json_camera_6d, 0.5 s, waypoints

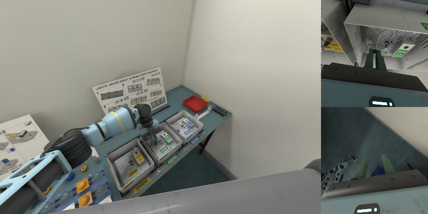R 732 272 460, -3 74 67, 99 11 -8, 41. L -33 203 620, 30 90 33, 84 -41 35, 8. Base. Head -8 42. Camera 638, 0 -74 -67
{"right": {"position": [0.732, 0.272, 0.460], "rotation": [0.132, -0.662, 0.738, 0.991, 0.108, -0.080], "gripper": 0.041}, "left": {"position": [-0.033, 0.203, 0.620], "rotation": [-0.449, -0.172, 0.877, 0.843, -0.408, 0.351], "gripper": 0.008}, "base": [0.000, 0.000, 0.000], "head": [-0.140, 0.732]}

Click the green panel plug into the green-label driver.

{"right": {"position": [0.733, 0.273, 0.460], "rotation": [0.131, -0.661, 0.739, 0.991, 0.109, -0.079], "gripper": 0.041}, "left": {"position": [-0.028, 0.197, 0.626], "rotation": [-0.330, -0.647, 0.687, 0.935, -0.322, 0.146], "gripper": 0.000}, "base": [0.000, 0.000, 0.000], "head": [-0.141, 0.730]}
